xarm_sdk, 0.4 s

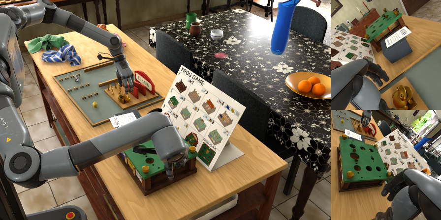R 554 -434 242, 0 1 -100, 54 84 0, 33, tips 16 22 123, 26 71 124, 6 71 124, -13 40 67. L 537 320 100, 0 0 -100, -31 95 0, 61, tips 17 -8 124, 27 -86 125, 6 -85 125, -13 -40 67. Base. Camera 327 -1125 983, 23 78 -58, 96 -29 -1
right.set_servo_cartesian([553.9, -434.3, 241.6, 179.8, -0.2, 147.5])
right.set_gripper_position(295)
right.move_thumb(16.5, 21.6, 123.2)
right.move_index(25.8, 71.4, 124.4)
right.move_middle(5.6, 71.4, 124.3)
right.move_ring(-13.1, 40.1, 66.5)
left.set_servo_cartesian([537.2, 319.6, 100.3, 179.8, 0.3, -162.1])
left.set_gripper_position(540)
left.move_thumb(16.8, -7.9, 123.8)
left.move_index(27.1, -85.6, 125.2)
left.move_middle(5.6, -85.3, 124.7)
left.move_ring(-13.1, -40.0, 66.6)
base.move(0.0, 0.0, 0.0)

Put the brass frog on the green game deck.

right.set_servo_cartesian([553.7, -434.4, 241.9, 179.8, -0.1, 147.3])
right.move_thumb(16.2, 21.7, 123.3)
right.move_index(26.0, 72.0, 124.5)
right.move_middle(5.6, 71.5, 124.3)
right.move_ring(-13.3, 40.2, 66.0)
left.set_servo_cartesian([537.5, 319.2, 83.6, 179.8, 0.3, -162.1])
left.set_gripper_position(541)
left.move_thumb(16.9, -8.0, 123.8)
left.move_index(26.9, -85.9, 125.1)
left.move_middle(5.6, -86.1, 125.0)
left.move_ring(-13.2, -40.1, 66.4)
